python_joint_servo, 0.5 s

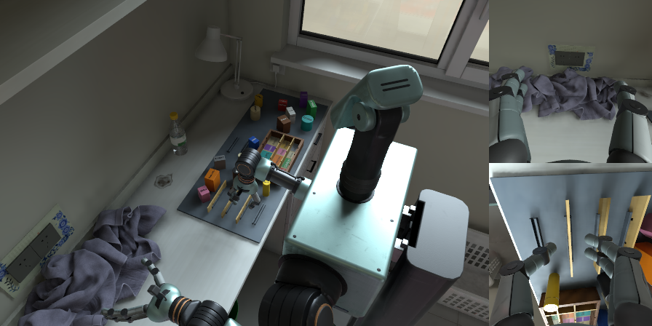R joints -3 6 106 6 -98 1, 419 -265 68, 9 0 -100, 100 1 9, 41, tips 0 -30 145, 12 29 147, -12 29 146. L joints -29 6 138 -3 -31 98, 482 247 316, 98 0 -19, 0 -100 0, 126, tips 0 75 145, 12 -74 147, -12 -74 147. Torso joints 810. Base. Camera 42 473 1210, 30 -60 -74, -90 -44 -1
right.servo_j([-0.054, 0.109, 1.853, 0.113, -1.709, 0.023])
right.gripper.move(0.041)
right.move_thumb(0.000, -0.030, 0.145)
right.move_index(0.012, 0.029, 0.147)
right.move_middle(-0.012, 0.029, 0.146)
left.servo_j([-0.499, 0.099, 2.409, -0.053, -0.533, 1.713])
left.gripper.move(0.126)
left.move_thumb(0.000, 0.075, 0.145)
left.move_index(0.012, -0.074, 0.147)
left.move_middle(-0.012, -0.074, 0.147)
torso.move(0.810)
base.move(0.000, 0.000, 0.000)

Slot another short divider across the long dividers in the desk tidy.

right.servo_j([-0.056, 0.100, 1.795, 0.103, -1.649, 0.016])
right.gripper.move(0.031)
right.move_thumb(0.000, -0.025, 0.145)
right.move_index(0.012, 0.023, 0.147)
right.move_middle(-0.012, 0.024, 0.146)
